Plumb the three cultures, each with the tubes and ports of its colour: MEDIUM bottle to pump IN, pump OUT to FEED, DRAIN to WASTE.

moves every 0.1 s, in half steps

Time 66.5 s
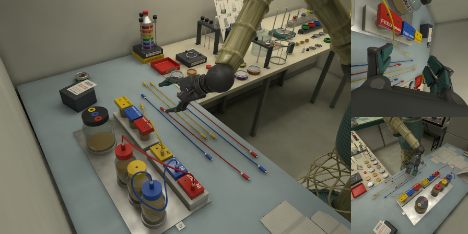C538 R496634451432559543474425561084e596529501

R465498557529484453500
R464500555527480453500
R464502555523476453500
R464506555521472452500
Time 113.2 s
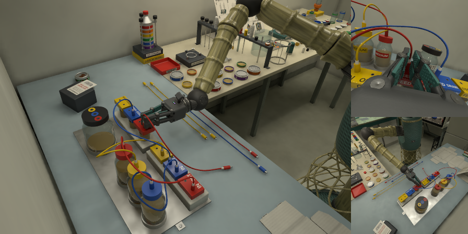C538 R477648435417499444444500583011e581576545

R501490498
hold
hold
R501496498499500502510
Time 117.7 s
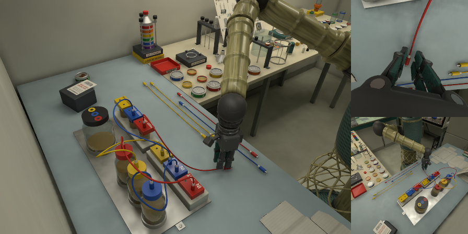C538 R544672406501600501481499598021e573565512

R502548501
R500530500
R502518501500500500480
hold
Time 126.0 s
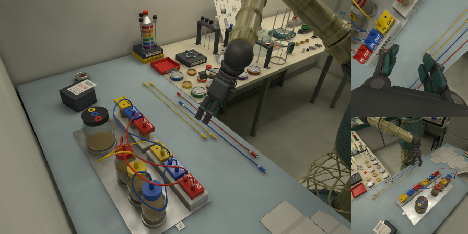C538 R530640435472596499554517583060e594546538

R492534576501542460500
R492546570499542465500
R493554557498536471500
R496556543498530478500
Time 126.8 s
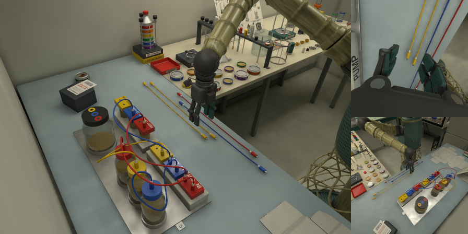C538 R528658452502600501582498557060e590558545

R500508500
hold
hold
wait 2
R503516499500502500460
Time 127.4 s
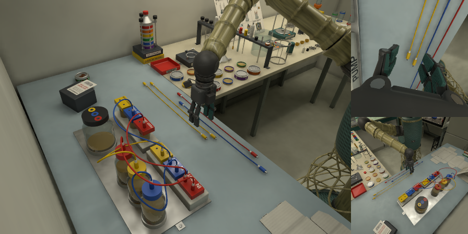C538 R528659452502600501582498557060e590559545

R503536499
R504560500
R504570500e481532499
R502564501
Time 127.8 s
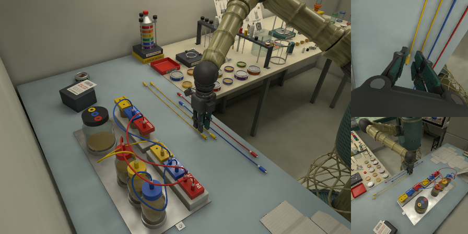C538 R529670452502600501582498557020e586563544

R502550501
R503530499
R503516499499500502480
hold
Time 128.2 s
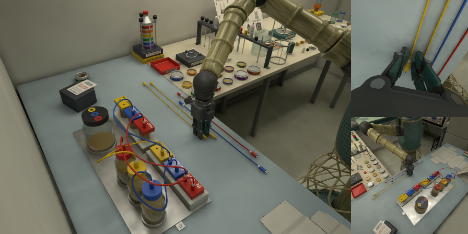C538 R529678452501600501582498557020e584566543

R500502500500500500500
hold
hold
hold
R499490497501500503500
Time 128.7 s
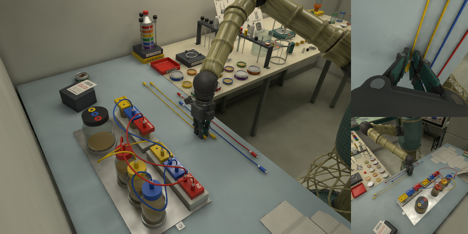C538 R529678452501600501582498557011e584566543

R495476496502498507500
R490460492502494516500
R487448489503490525500
R482440485506484539500
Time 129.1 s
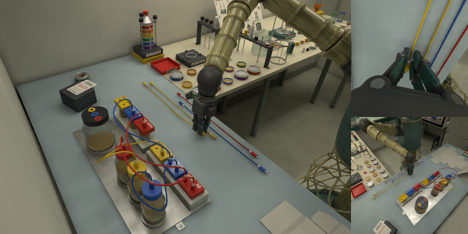C538 R527670451490599502580507560011e587560543

R478440479511480549500
R475444475514478553500e522442470
R470450471516474553500
R469456471516472553500
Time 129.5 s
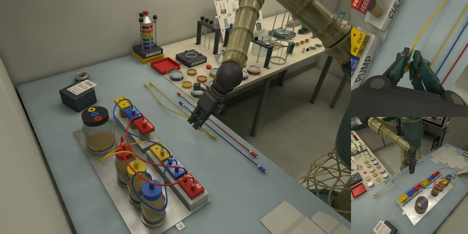C538 R522660446458591506565525572011e592548537

R467456468516472551500
R468456466516470551500
R466458467517468550500
R464462467518466548500
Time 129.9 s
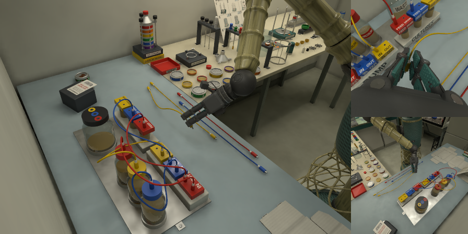C538 R514649439423564501531535589011e593543530

R464464465518464548500
R462470464518462548500
R461474463516460547500
R458480464517460545500
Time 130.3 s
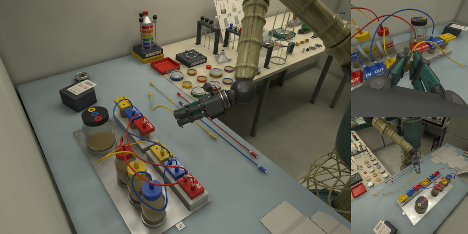C538 R507643432409539487499528596011e590547529

R456488464516458543500
R456498464514458542500e472560523
R457506466513458539500e469568524
R458518469510462534500e468572522
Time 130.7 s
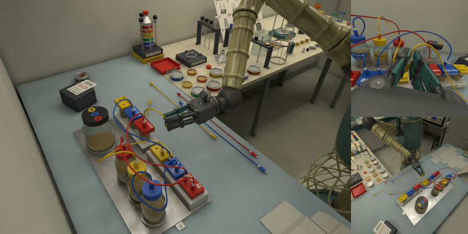C538 R497641423410511458459509591011e584558533

R461526474507470526500
R469530480505480515500
R476526484502490507500
R487518490
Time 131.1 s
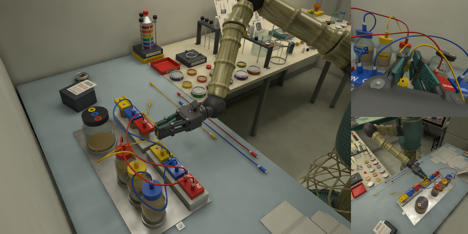C538 R490646418417501444444500583011e578569534

R491512495
R496506499
hold
hold
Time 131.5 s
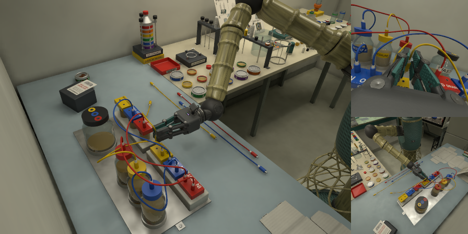C538 R489648417417501444444500583011e577571533

hold
hold
R499516504502498501500
R498530506
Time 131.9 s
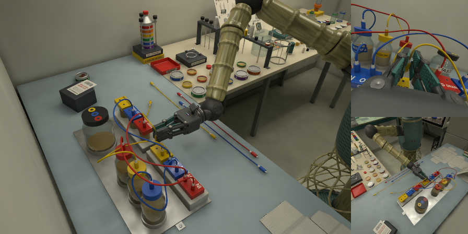C538 R489648417417501444444500583011e577572533

R499532504
R500526500
R501520498
R500518500e494508493
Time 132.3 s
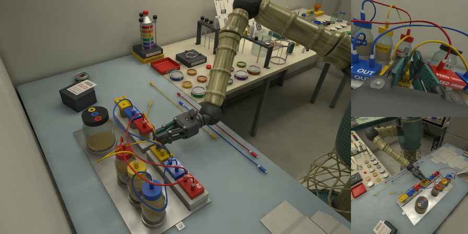C538 R488655418417501444444499583011e575576533

R500520500e494508493
R502522501e494510493
R502530501e493516495
R500538500
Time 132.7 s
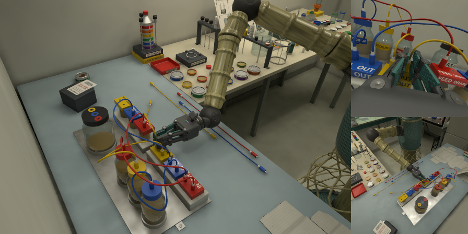C538 R489657418417499444444499583011e574578532

R499540502
R497542501
R497542501
R497538501
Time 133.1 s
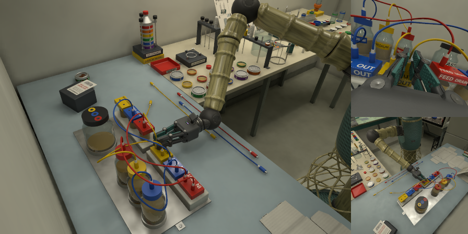C538 R489658418417497444444499583011e573580532

R499520502
R499508502
R499500502
R500494500
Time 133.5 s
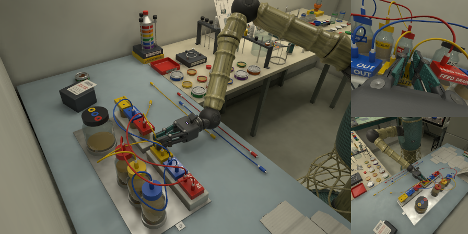C538 R488658418417500444444500583011e574579533

R500492500
hold
hold
R500496500502500501510
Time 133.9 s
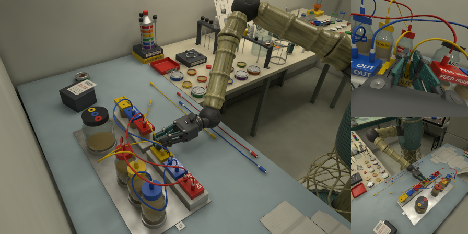C538 R488658418417501444444500583011e574578533

R500498500502498501509
hold
R502502501500500500500
R507500505
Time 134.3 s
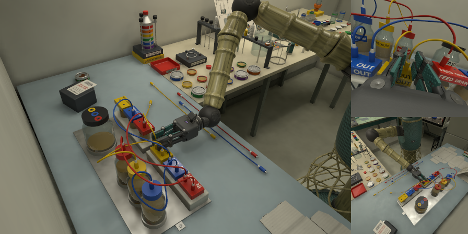C538 R488658418418501443443499582021e574578533

R518496509
R530490518504506500500e513474510
R537482525511510500500e520450499
R542476525522518500500
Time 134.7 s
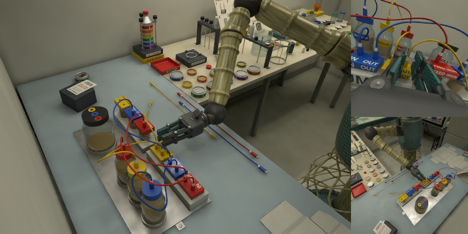C538 R493657421416503445445497584020e577573535

R540472524530526499540
R532472523536534497540
R522472521541538494540
R515472523544542491540
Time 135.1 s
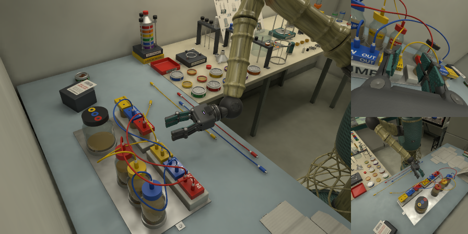C538 R501650427406516468465475590061e583552521

R511470526543544489523e541394372
R507468531541544488500e546406376
R501470537540544485500e548422383
R494474543538544480500
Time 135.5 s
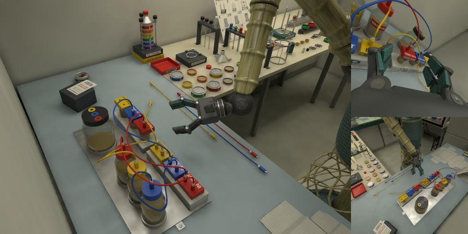C538 R502644433404527500487452587084e592532497

R490478548537544478500
R483480554534544474500
R478482558531546471500
R472484566526544467500
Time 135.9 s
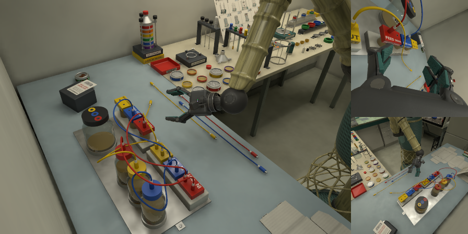C538 R499639446418538542504430571084e598526481

R468486571520540460500
R463490580513532456500
R457494584506524451500
R453498587496510449500
